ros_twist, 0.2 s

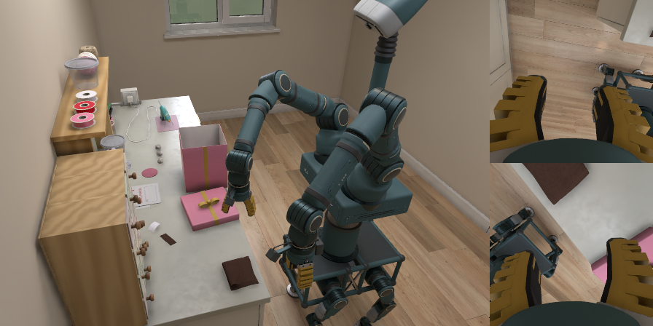R 555 143 216, 0 -1 -100, 90 -44 0, 61. L 479 467 246, 0 5 -100, 0 -100 -5, 47. Camera 814 1058 1038, -24 -80 -55, -96 28 2

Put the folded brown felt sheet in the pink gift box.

right_twist: {linear: {x: 0.051, y: 0.188, z: -0.134}, angular: {x: -0.01, y: 0.00, z: 0.53}}
right_gripper: {position: 0.054}
left_twist: {linear: {x: -0.035, y: 0.114, z: 0.038}, angular: {x: -0.18, y: 0.00, z: 0.00}}
left_gripper: {position: 0.050}
